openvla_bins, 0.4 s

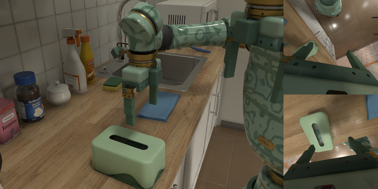R 2 37 640, 1 91 42, 48 -37 80, 110. L 201 -23 466, 0 90 43, 37 40 -84, 110. Camera 462, 0 -90 -43

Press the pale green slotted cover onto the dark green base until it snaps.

131 125 129 128 128 128 255 128 128 128 128 128 128 255
